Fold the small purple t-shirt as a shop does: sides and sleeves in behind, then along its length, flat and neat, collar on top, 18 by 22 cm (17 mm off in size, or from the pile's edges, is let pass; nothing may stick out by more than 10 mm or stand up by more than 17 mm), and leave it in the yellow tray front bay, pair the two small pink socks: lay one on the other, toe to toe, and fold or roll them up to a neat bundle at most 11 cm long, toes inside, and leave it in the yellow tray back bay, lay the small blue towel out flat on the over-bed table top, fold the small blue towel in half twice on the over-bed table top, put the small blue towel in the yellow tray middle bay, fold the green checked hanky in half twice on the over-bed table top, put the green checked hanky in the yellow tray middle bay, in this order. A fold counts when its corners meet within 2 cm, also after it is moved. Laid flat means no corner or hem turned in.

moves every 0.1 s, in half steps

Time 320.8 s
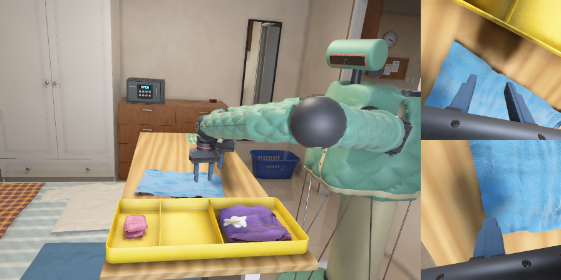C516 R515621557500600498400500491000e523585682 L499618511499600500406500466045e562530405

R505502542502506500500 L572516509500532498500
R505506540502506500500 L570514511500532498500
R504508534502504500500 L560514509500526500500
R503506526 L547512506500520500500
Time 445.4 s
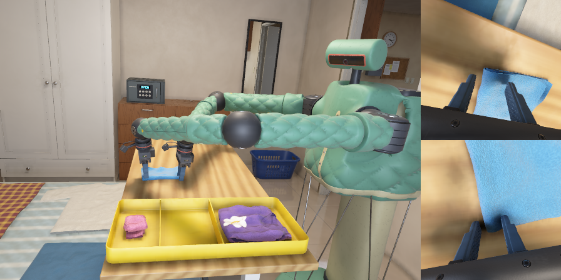C516 R471636556490599509472488595033e513560670 L434632547505599512471490595047e527550461

L499514508
L500514500
L502512498
L504510500
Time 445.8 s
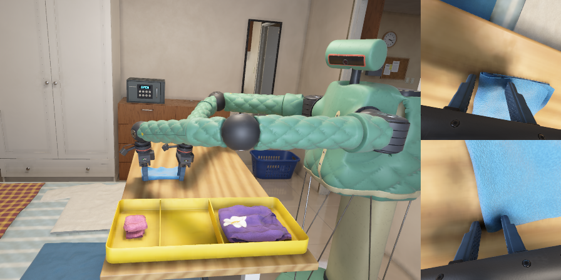C516 R471636556490599509472488595033e513560670 L433635548505599512471490595047e527552462

L504506500
L502504500
L502502498
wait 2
R502500500500500500497 L502502500500498500497
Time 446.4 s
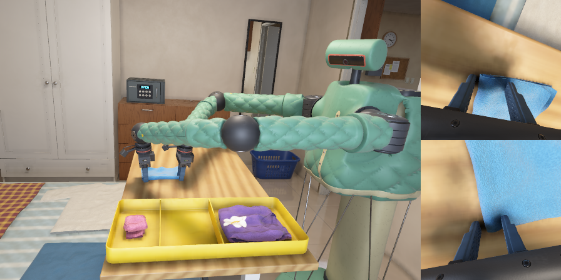C516 R471636556490599509472488595033e513560670 L433636548505599512471490595047e527553462

hold
R500500502 L502502502502500500500
R500500504502502502497 L502500504502500502497
R500500504504502501500 L501500506502500502500
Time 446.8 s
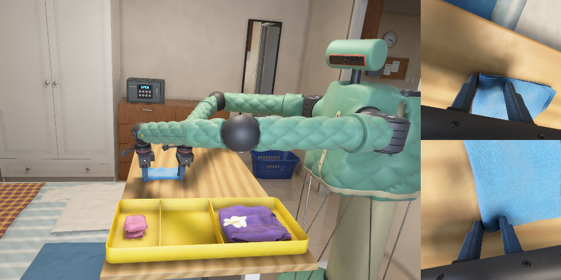C516 R471636556490599509472488595028e513560670 L433636548504599512470490595043e527553462

R500500504504500501497 L501500506504500500497
R499500506 L501500506
R499500506502500500497 L500502504502500502497
R499500506 L501502506
